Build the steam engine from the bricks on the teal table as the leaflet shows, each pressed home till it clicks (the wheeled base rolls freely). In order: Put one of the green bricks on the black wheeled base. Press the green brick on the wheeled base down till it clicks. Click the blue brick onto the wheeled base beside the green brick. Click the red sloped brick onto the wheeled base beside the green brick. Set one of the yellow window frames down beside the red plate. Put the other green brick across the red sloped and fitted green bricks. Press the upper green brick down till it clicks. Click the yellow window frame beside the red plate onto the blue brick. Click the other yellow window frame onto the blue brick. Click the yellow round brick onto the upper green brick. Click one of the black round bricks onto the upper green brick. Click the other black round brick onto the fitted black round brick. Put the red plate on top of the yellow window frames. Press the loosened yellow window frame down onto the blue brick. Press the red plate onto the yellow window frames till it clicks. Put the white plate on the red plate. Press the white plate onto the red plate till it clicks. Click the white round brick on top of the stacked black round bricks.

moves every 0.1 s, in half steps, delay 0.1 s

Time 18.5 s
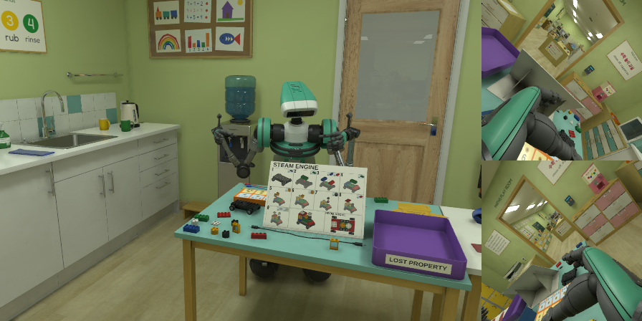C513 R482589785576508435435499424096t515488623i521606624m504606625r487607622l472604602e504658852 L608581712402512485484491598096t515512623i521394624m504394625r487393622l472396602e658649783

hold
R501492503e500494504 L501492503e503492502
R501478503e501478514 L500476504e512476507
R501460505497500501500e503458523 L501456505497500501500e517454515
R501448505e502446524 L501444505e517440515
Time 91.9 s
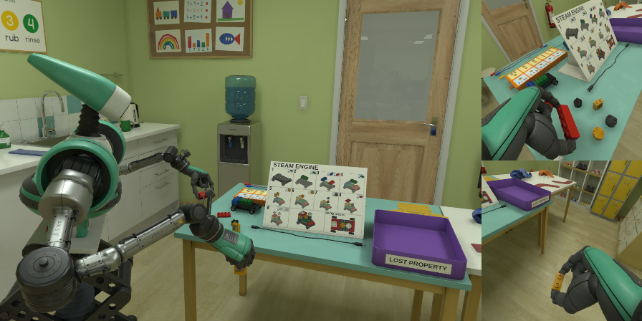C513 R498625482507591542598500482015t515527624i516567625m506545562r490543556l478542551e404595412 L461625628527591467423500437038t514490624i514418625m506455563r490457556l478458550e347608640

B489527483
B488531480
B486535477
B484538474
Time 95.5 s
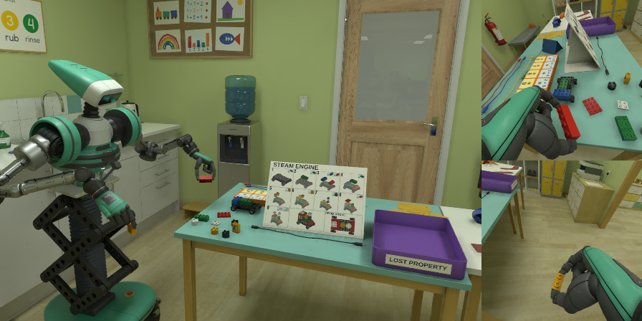C513 R407625545530590530571500429015t515527624i516567625m506545562r490543556l478542551e290595539 L459625687504591458400500491038t515490625i514418625m506455563r490457556l478458550e372608761

B508554471
B508559468
B509563466
B509566465
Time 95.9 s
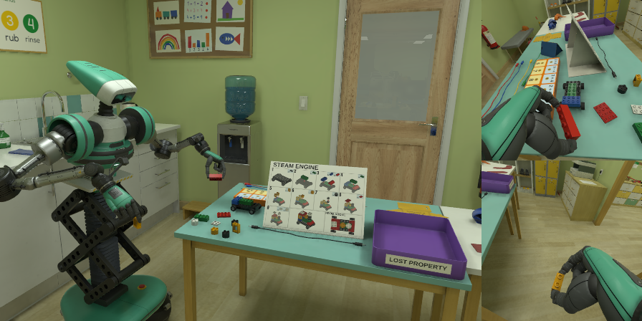C513 R408625559532591528565500424015t515527624i516567625m506545562r490543556l478542551e291595562 L471625696500591458400500500038t515490625i514418625m506455563r490457556l478458550e391608776

B510567464
B510567464
B510567464
B509565465
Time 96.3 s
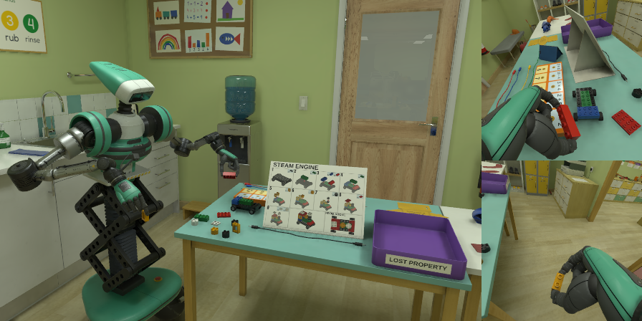C513 R411625575535591524556500417015t515527624i516567625m506545562r490543556l478542551e296595591 L489625705496590458401500510038t515490625i514418625m506455563r490457556l478458550e417608793

B508562466
B508558469
B507552472
B506546475
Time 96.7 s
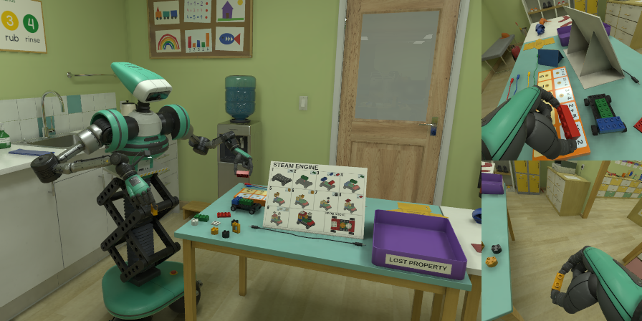C513 R416625591537591520548500412015t515527624i516567625m506545562r490543556l478542551e302595617 L506625712491590458402500520038t515490625i514418625m506455563r490457556l478458550e443608806

B505539479
B504531483
B503523488
B501514492
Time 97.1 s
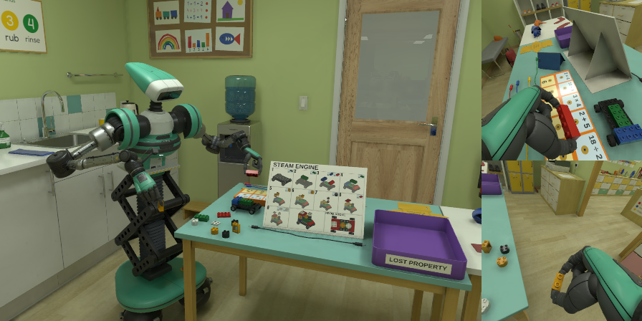C513 R420625600538591518542500409015t515527624i516567625m506545562r490543556l478542551e308595633 L517625715489590459403500526038t515490625i514418625m506455563r490457556l478458550e460608814

hold
hold
Lt502457488
hold
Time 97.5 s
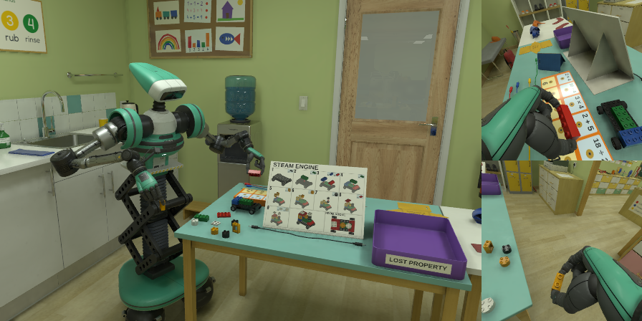C513 R421625602539591517541500409015t515527624i516567625m506545562r490543556l478542551e309595637 L519625716488590459404500527038t515490625i514418625m506455563r490457556l478458550e464608815

hold
Rt503519495
hold
hold
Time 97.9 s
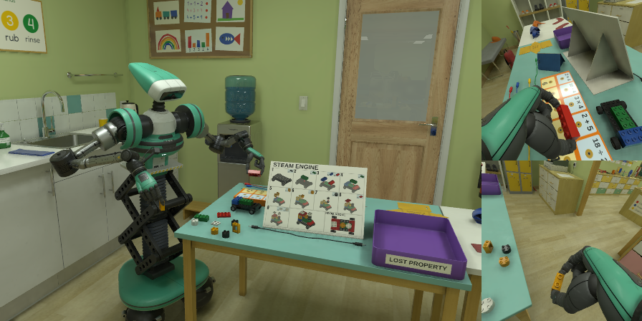C513 R421625602538591518541500409015t515527624i516567625m506545562r490543556l478542551e309595637 L519625716488590459404500527038t514490624i514418625m506455563r490457556l478458550e464608815

L499502486506514497500
L501508475512526495500
L502508469515532495500
L502508469515534495500
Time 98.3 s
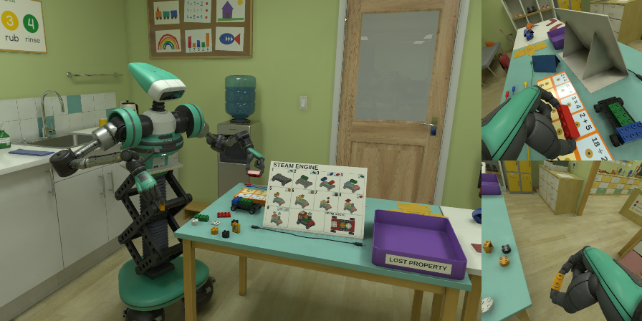C513 R420625602539591518541500409015t516526624i516567625m506545562r490543556l478542551e309595637 L519626713486592464407500536038t514490624i514418625m506455563r490457556l478458550e468605814

L499506469514534492500
L499506469512532491500
L498506468513532489500
L499506467513534489500
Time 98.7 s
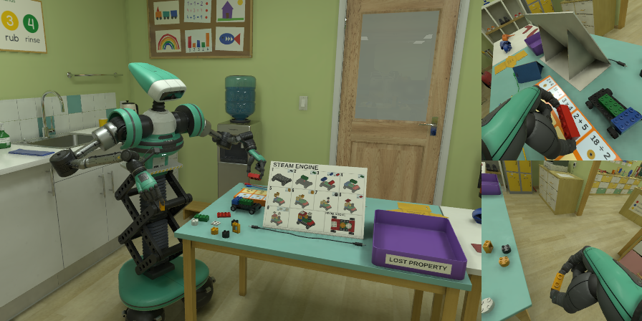C513 R420625602539591518541500409015t516526624i516567625m506545562r490543556l478542551e309595637 L519628707484596478418500557038t514490624i514418625m506455563r490457556l478458550e477600810

L500506465512534488500
L498506464509532489500
L498506464509532489500
L498506464510532487500
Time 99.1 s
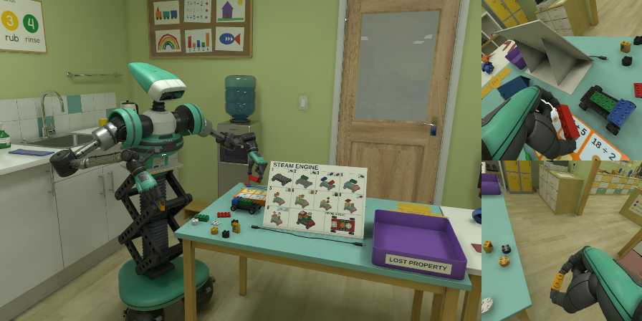C513 R420625601539591518541500409015t516526624i516567625m506545562r490543556l478542551e309595637 L519629700488599490434500575038t514490624i514418625m506455563r490457556l478458550e482601802

L498504464508534486500
L498504464508534486500
L497506466506532485500
L497508466505532484500
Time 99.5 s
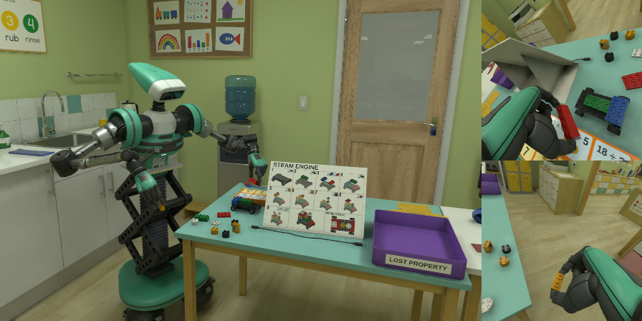C513 R420625601539591517541500409015t516526624i516567625m506545562r490543556l478542551e309595637 L519630693496600499454499589038t514490624i514418625m506455563r490457556l478458550e486603794

Rt501520494 L497508466505532484500
L497508466505532484500
L497508466503532483500
L496508467502534485500
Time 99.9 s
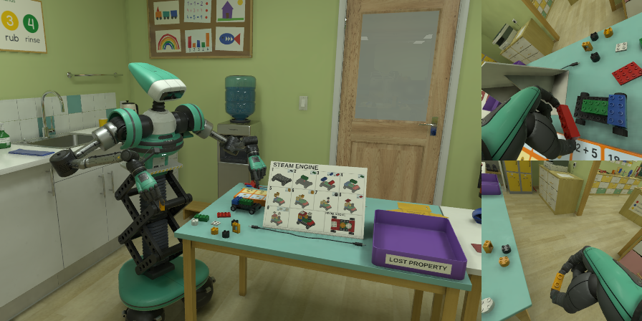C513 R420625601539591518541500409015t516526624i516567625m506545562r490543556l478542551e309595637 L519633685509600503479499598038t514490624i514418625m506455563r490457556l478458550e488605785

L497510470502534485500
L498510471500532484500
L496512475498532483500
L497512477497532485500
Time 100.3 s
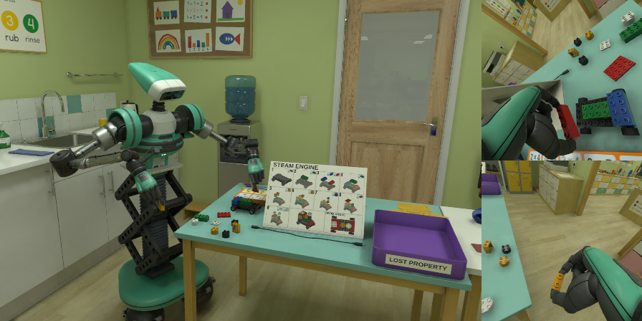C513 R420625601539591518541500409015t516526624i516567625m506545562r490543556l478542551e309595637 L519635679521598500503499600038t514490624i514418625m506455563r490457556l478458550e489605781

L498516480497532485500
L498516483496534484500
L498518487496534484500
L498520492495532485500
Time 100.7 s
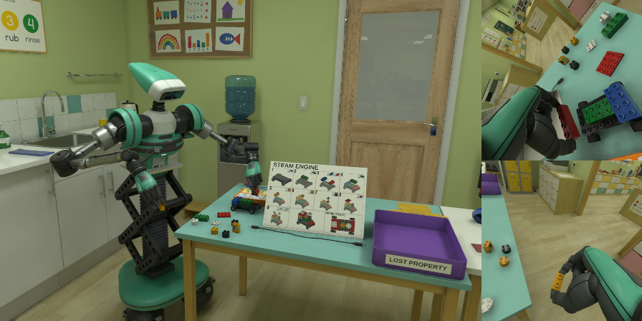C513 R420625601539591518541500409015t516526624i516567625m506545562r490543556l478542551e309595637 L519637675530595493524500597038t514490624i514418625m506455563r490457556l478458550e489606779

L498524496494524490500
L497526501497516494500
L499516502498510496500
hold
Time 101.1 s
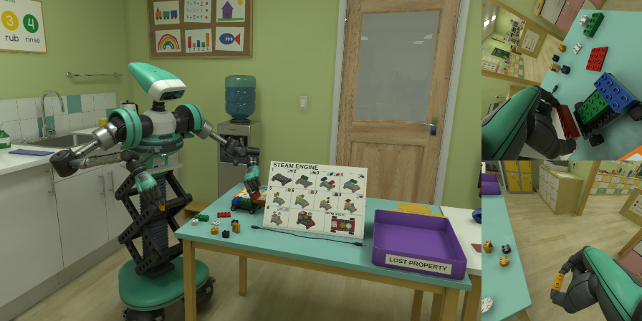C513 R420625602539591518541500409015t516526624i516567625m506545562r490543556l478542551e309595637 L518642673536592484541500591038t514490624i514418625m506455563r490457556l478458550e488607780

L500500500500500500500
hold
hold
L499504497
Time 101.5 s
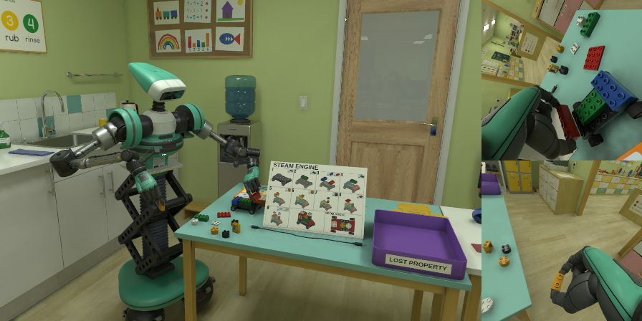C513 R420625602539591518541500409015t516526624i516567625m506545562r490543556l478542551e309595637 L518643673536592483542500591038t514490624i514418625m506455563r490457556l478458550e488607781

L499510495501500503500
L499516495
L499516497
L497516501
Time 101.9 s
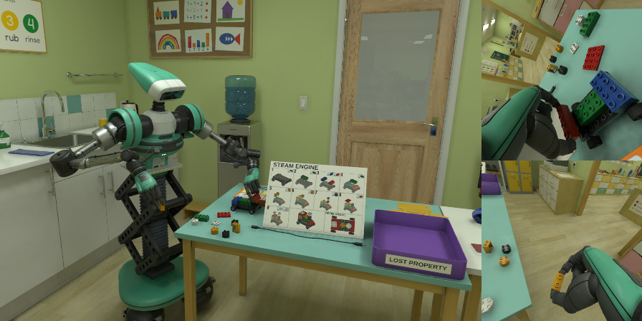C513 R420625601539591518541500409015t516526624i516567625m506545562r490543556l478542551e309595637 L518645672535592484542500591038t514490624i514418625m506455563r490457556l478458550e488607779

L499516502
L499516502
L500514500
L500508500
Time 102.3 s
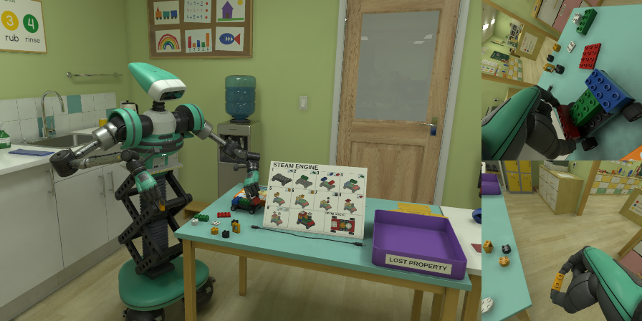C513 R420625602539591518541500409015t516526624i516567625m506545562r490543556l478542551e309595637 L518649672535592484542500591038t514490624i514418625m506455563r490457556l478458550e487608780

hold
hold
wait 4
L499500502498502499500
L499504502
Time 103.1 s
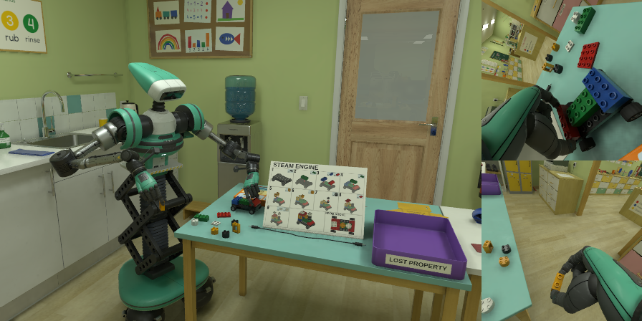C513 R420625601539591518541500409015t516526624i516567625m506545562r490543556l478542551e309595637 L518650672535592484542500591038t514490624i514418625m506455563r490457556l478458550e486609780

L499506502
L497508501
L497510501
L497512501
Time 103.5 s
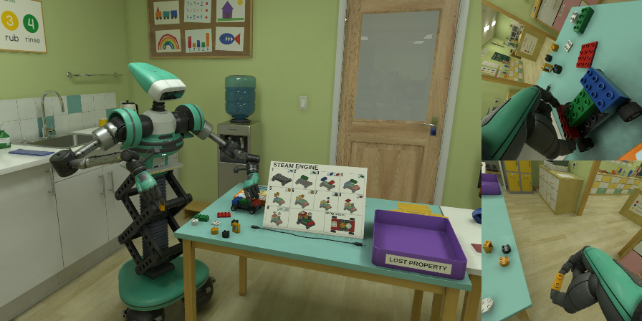C513 R420625602539591518541500409015t516526624i516567625m506545562r490543556l478542551e309595637 L518651673535592483543501590038t514490624i514418625m506455563r490457556l478458550e486609780

L499516502
L499518502
L499522502t506457488
L497526501
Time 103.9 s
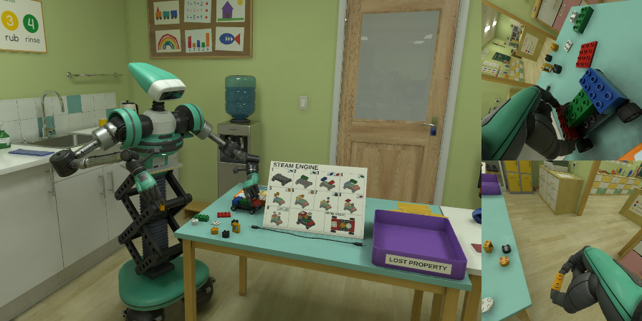C513 R420625602539591517541500409015t516526624i516567625m506545562r490543556l478542551e309595637 L518651673536592482543501590038t512490624i513418625m506455563r490457556l478458550e486609780

L497528501
L498532503
L498532503
L503502499500500500500
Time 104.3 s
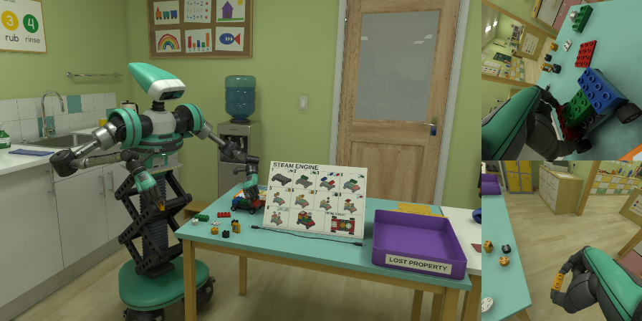C513 R420625602539591517541500409015t516526624i516567625m506545562r490543556l478542551e309595637 L518652672536591482543501590039t512490624i513419625m506455563r490457556l478458550e486610780

L503500499502500501500
hold
hold
hold
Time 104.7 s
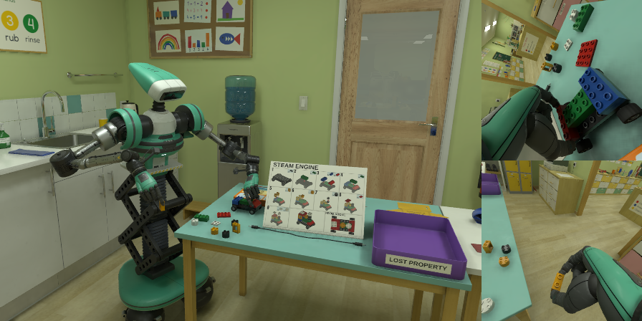C513 R420625601539591518541500409015t516526624i516567625m506545562r490543556l478542551e309595637 L518652672536591482543501591039t513491624i514419625m506455563r490457556l478458550e486610780

hold
hold
L499502502503502502500
L499500502t504456489
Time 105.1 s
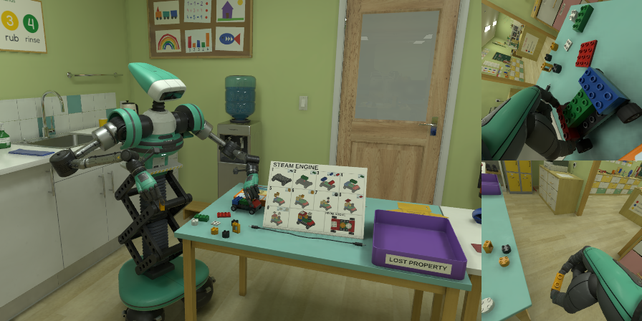C513 R420625602539591518541500409015t516526624i516567625m506545562r490543556l478542551e309595637 L518652672536591482543501590039t513490624i514419625m506455563r490457556l478458550e486610780

L499500502
R500500500
hold
hold
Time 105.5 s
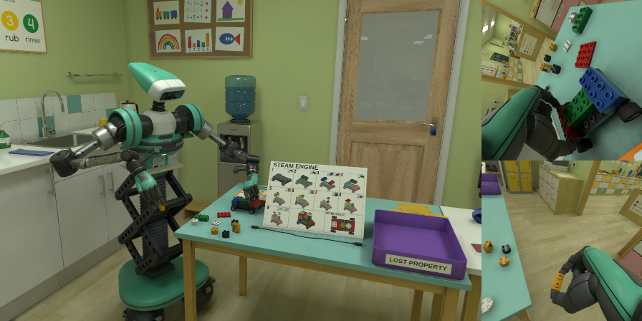C513 R420625601539591518541500409015t516526624i516567625m506545562r490543556l478542551e309595637 L518651673535592483543500590039t514490624i514419625m506455563r490457556l478458550e486609780

Lt503461491i506539489
L500498500t501481498i503518498
Lt500501500i499500500
L502498501500500500500i498499500
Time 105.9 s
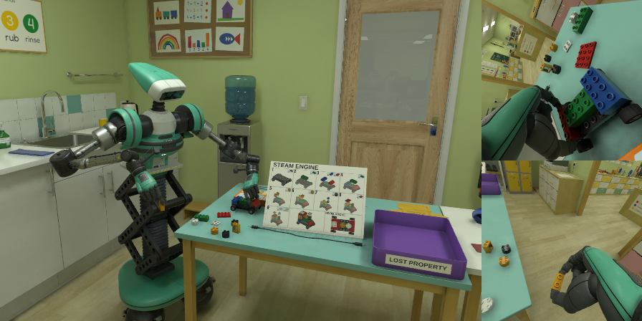C513 R420625601539591518541500409015t516526624i516567625m506545562r490543556l478542551e309595637 L517651672535592483543500590040t514491624i515418625m506455563r490457556l478458550e486609780

Rt500519494 L502496501t500501500i499498500
Lt500501500i500498500
L498494499t500503500i500497500
L498492499t500507500i500492500m500501505r500502504l500502504
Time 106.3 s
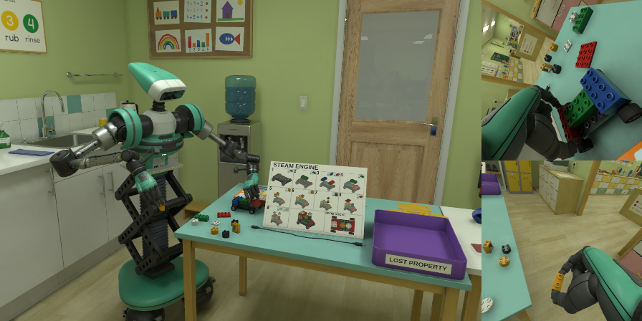C513 R420625601539591518541500409015t514527624i516567625m506545562r490543556l478542551e309595637 L518651673535592483543500590044t514494624i514416625m506455563r490457556l478458550e486609780

L500478500500496500500t501508500i501489500m500502507r500501503l500501503
Rt503519495 L500464500501492503500t501505500i501494500m500502508r500502506l501502505
L498462496504480509500t501501500m500500506r500501504l501501503
L491470492505470515500
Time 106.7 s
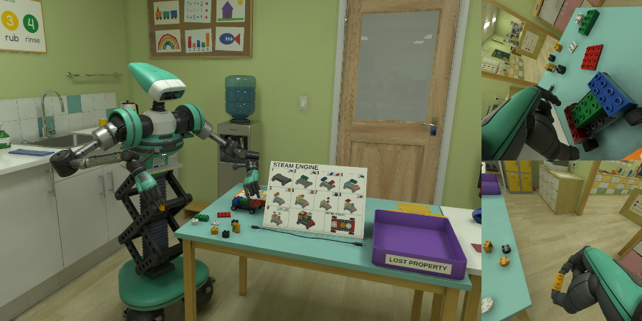C513 R420625601539591518541500409015t514527624i516567625m506545562r490543556l478542551e309595637 L518646673535593485539500592055t515502624i515406625m506457571r490459561l478460555e487608780

L481476489505466515500m500500502r500500502l500500502
L476478486504466516500r500500502
L469480482503464515500m500500501r500500502l500500502
L464482482502464517500r500500502
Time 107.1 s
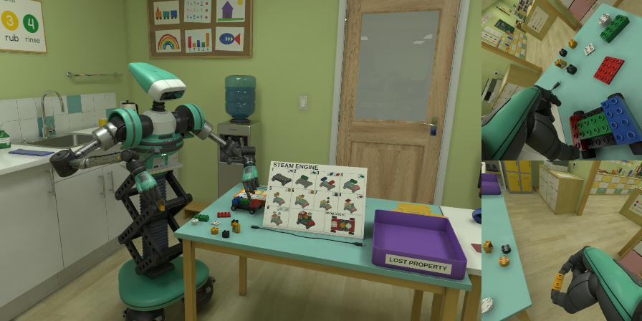C513 R420625601539591518541500409015t515526624i516567625m506545562r490543556l478542551e309595637 L513641670526597496516500599054t515501624i515406625m506457574r490460564l478461557e487609777

L457486479502464517500r500500502l501500502
L453486477500464516500
L450490475498464515500
L446492473497464517500
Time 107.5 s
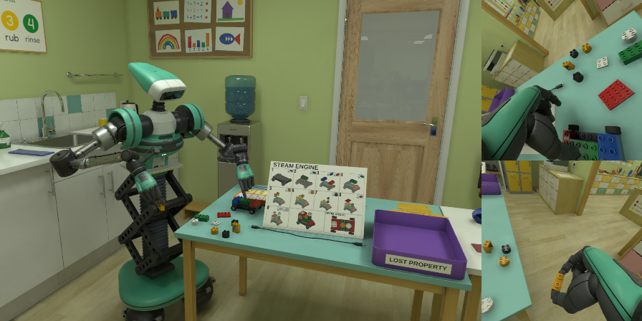C513 R420625601539591518541500409015t515526624i516567625m506545562r490543556l478542551e309595637 L504638666515599501490500599055t515501624i515406625m506456574r490460566l479461560e486612771

L443494474496466519500
L442494473495466516500
L440496472495464516500
L437498473493464517500
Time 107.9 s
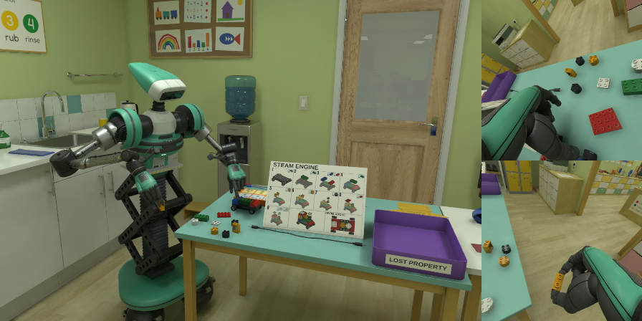C513 R420625601539591518541500409015t515526624i516567625m506545562r490543556l478542551e309595637 L492637660502600501465500594055t515501624i515406625m506456574r490460566l479461560e481616764

L439502474491464516500
L439504474492466514500
L441506475492466514500
L442508476490464513500
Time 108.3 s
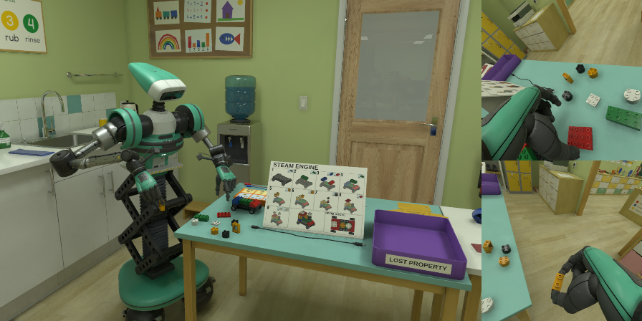C513 R420625601539591518541500409015t515526624i516567625m506545562r490543556l478542551e309595637 L478638655492599494442500582055t515501624i515406625m506456574r490460566l479461560e474622757

L444510477488464512500
L448512479488464512500
L451514481487466511500e464516486
L456516484487466511500e482508492
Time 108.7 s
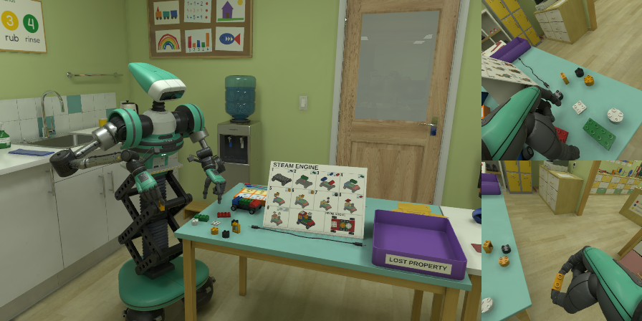C513 R420625601539591518541500409015t515526624i516567625m506545562r490543556l478542551e309595637 L467640649486598483423500564055t515501624i515406625m506456574r490460566l479461560e464627752

L462518485485466510500e481508493
Rt503520494 L468520488485464510500e468514495
L473520491483464509500
L480522495484466507500
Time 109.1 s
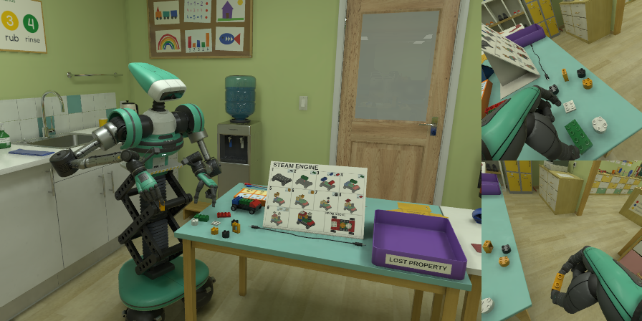C513 R420625601539591518541500409015t515526624i516567625m506545562r490543556l478542551e309595637 L459644646486594469409500542055t515501624i515406625m506456574r490460566l479461560e459630750

L488526497488472505500
L494528499492480502500
L497518501495490501500
hold
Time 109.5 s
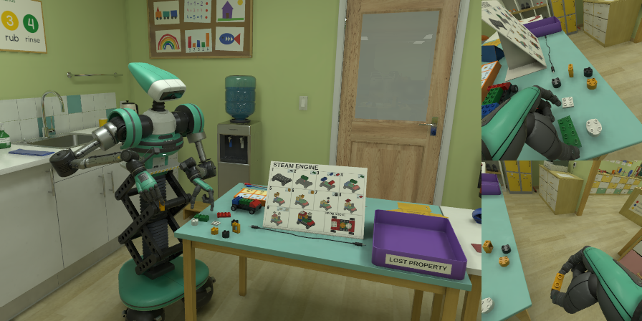C513 R420625601539591518541500409015t515526624i516567625m506545562r490543556l478542551e309595637 L457649645490591460403500525055t515501624i515406625m506456574r490460566l479461560e452633751

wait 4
L502500501
hold
hold
hold
L500516500502500501500
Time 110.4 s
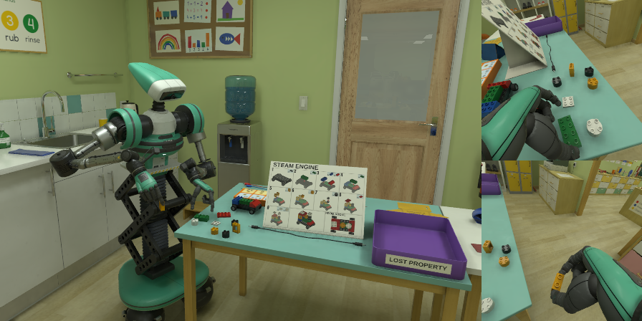C513 R420625601539591518541500409015t515526624i516567625m506545562r490543556l478542551e309595637 L457649645490591459403500525055t515501624i515406625m506456574r490460566l479461560e451633752

L499530502
L499538502
L499536502
L499528502
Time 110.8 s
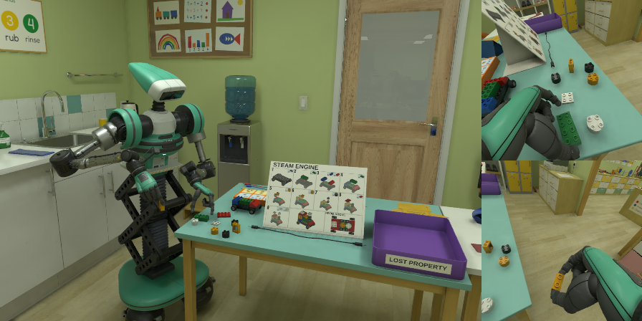C513 R420625601539591518541500409015t515526624i516567625m506545562r490543556l478542551e309595637 L457654645489591460403499525055t515501624i515406625m506456574r490460566l479461560e451633753

L500520500
L500510500
L500504500
hold
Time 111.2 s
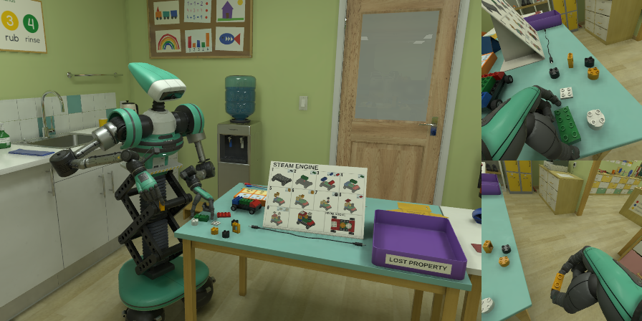C513 R420625601539591518541500409015t515526624i516567625m506545562r490543556l478542551e309595637 L457659645489591460403500525055t515501624i515406625m506456574r490460566l479461560e450634755

hold
Lt500496500i500503500
Lt500491500i500508500
Lt500487500i500512500
Lt500488500i500512500
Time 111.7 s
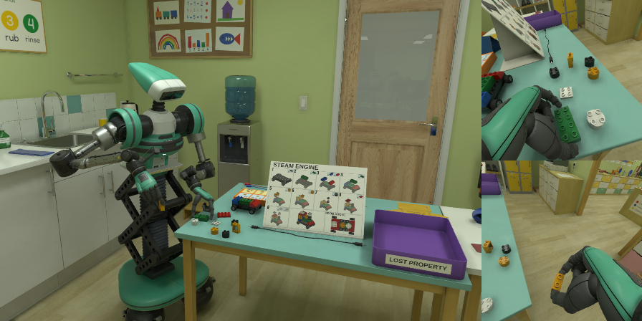C513 R420625601539591518541500409015t515526624i516567625m506545562r490543556l478542551e309595637 L457659645489591460403500525042t515492624i515415625m506456574r490460566l479461560e450634755

Lt500489500i500512500
Lt501486499i502514499m500500499r500500499l500500499
Lt502470495i503530494m500500497r500500497l500500497
Lt503457489i505542488
Lm500500497r500500497l501499497
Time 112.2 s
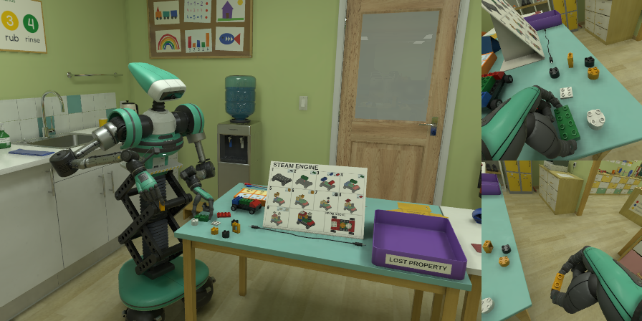C513 R420625601539591518541500409015t515526624i516567625m506545562r490543556l478542551e309595637 L457659645489591460403500525038t515490624i515417625m506456573r490460565l479461558e450634755

Lt504456488i506543487m500500497r500500497
Lt504456487m500500497l501499498
Li500544486m500500497r500500497l500500498
Lt508457487i491543485m500500497l500500498
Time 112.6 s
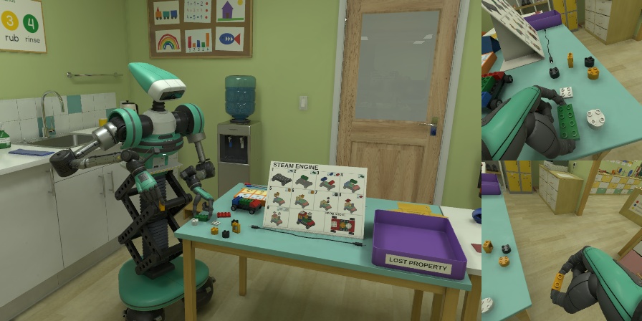C513 R420625601539591518541500409015t515526624i516567625m506545562r490543556l478542551e309595637 L457659645489591460403499525036t512488624i529418626m506456569r490460561l479460555e450634755

L502498501t513458488i488544485m500500497r500499497l500500498
L503480502t515459488i489544484m500500497l500499498e511496497
L509458505t514458487i497545485m500500497r500499498l500499498
L533442519500502500500t505457487i507543487m500499498r500499498
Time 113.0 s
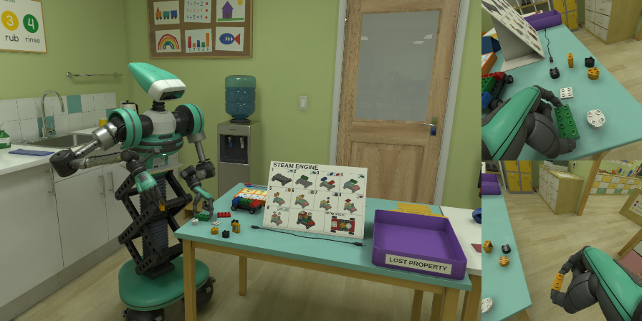C513 R420625601539591518541500409015t515526624i516567625m506545562r490543556l478542551e309595637 L457656646489591460403499525037t522489625i513418625m506456564r490459558l478459552e451633754

L559442534501504503500e551486523
L578448545i493545485r499499499e559482537
L587456549e554482543
L588464551502502501500t509457487r500499499
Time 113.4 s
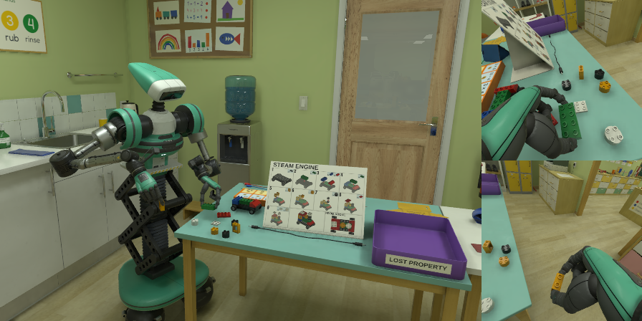C513 R420625601539591518541500409015t515526624i516567625m506545562r490543556l478542551e309595637 L468646652488591460404498526037t517488625i526417626m506455563r490458556l478459551e459631758

L588466551t504457487i504543487
L590470552499502502500
L593474552499502502500t496458488
L592480553e536472553
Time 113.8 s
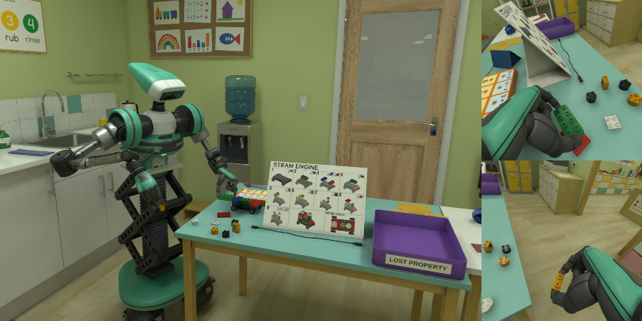C513 R420625601539591518541500409015t515526624i516567625m506545562r490543556l478542551e309595637 L486639662486591460404497528037t526488624i513418625m506455563r490457556l478459551e467627768

L592486553502502501500t495458488
L587496549
L577508543501502503500
L550522529t496458487i507544487
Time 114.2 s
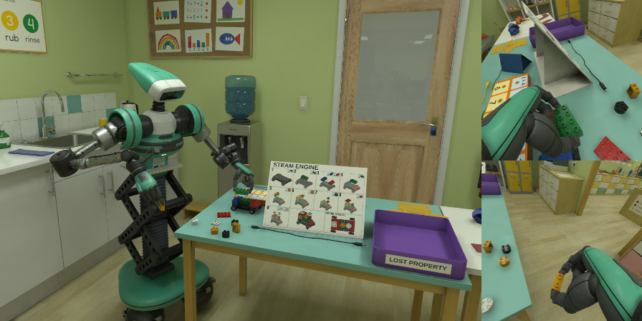C513 R420625601539591518541500409015t515526624i516567625m506545562r490543556l478542551e309595637 L505636673484591461404496529037t522488625i513417625m506455563r490457556l478459551e474622779

L524528514500502500500
L505522503
Lt508458488i490544485
Lt516459488i487544484
